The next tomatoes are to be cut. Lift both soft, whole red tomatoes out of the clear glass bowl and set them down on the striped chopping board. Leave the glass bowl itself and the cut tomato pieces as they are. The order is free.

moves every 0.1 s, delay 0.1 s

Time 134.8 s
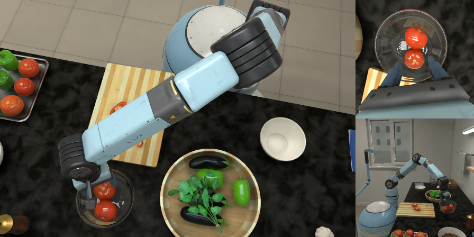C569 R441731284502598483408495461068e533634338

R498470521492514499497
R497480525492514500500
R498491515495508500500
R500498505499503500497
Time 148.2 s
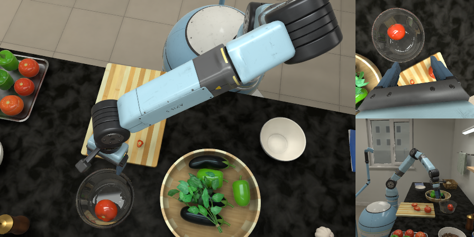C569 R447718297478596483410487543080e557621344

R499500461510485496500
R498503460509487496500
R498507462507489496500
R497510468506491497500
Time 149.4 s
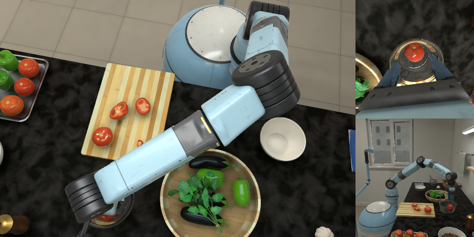C569 R446726269490600500401490509080e544644326

R499506500
R499512501
R498518501
R498523500499500500500
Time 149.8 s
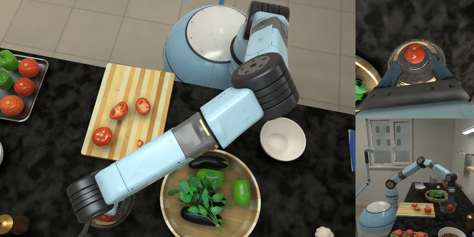C569 R446730269490600500401490509080e544645325

R497526500
R497525501
R497523501
R498518500
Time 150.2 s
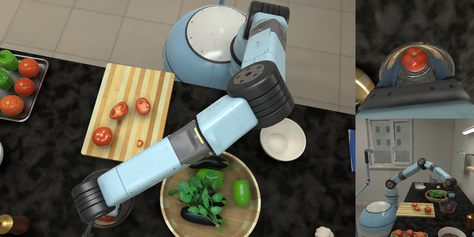C569 R445742269490600499401491509080e543649323

R499515500
R499511500
R499507500
hold
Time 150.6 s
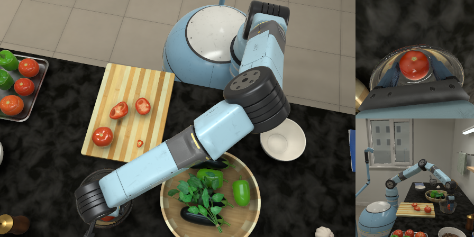C569 R444748269490600499401490509080e541652321

R500500500
R500499501500500500497
hold
hold
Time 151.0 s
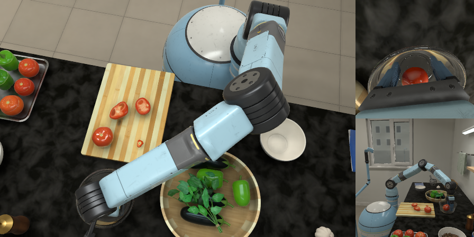C569 R444749269490600499401490509080e541653321

R500498500500500500497
hold
R500499500500500500497
hold
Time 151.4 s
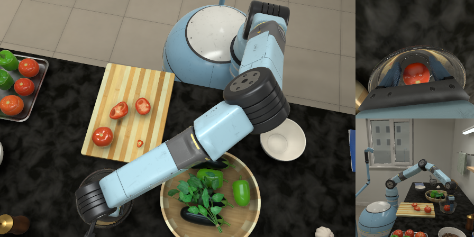C569 R444748269490600499401490509071e541653321

R499499500500500500497
hold
R500499501500500500497
hold
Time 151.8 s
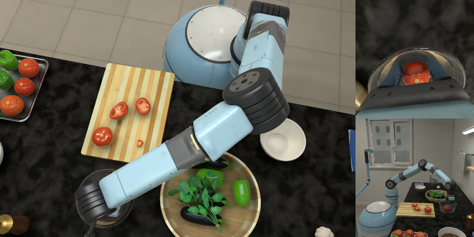C569 R444749269490600499401490509065e541653321

R500498500500500500497
hold
R499499501500500500497
hold
